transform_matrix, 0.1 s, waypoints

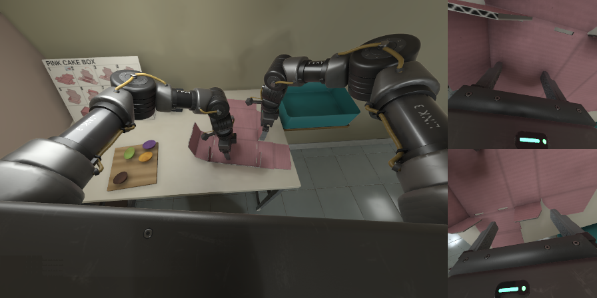R 585 -155 81, -4 0 -100, 100 -8 -4, 110. L 494 -3 20, -2 -17 -99, 100 -8 0, 80. Base. Head 3 60. Camera 117 3 681, 50 3 -87, 5 -100 0
right matrix: 0.082 0.996 -0.037 0.585 0.997 -0.082 0.003 -0.155 -0.001 -0.037 -0.999 0.081; gripper: 0.110
left matrix: 0.082 0.996 -0.017 0.494 0.982 -0.084 -0.171 -0.003 -0.172 -0.003 -0.985 0.020; gripper: 0.080
base: 0.000 0.000 0.000
head: 0.050 1.049

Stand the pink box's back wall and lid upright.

right matrix: 0.084 0.995 -0.045 0.585 0.996 -0.084 0.009 -0.156 0.005 -0.045 -0.999 0.054
left matrix: 0.101 0.995 -0.009 0.494 0.980 -0.101 -0.173 -0.003 -0.173 0.009 -0.985 0.009
base: 0.000 0.000 -0.001
head: 0.045 1.042
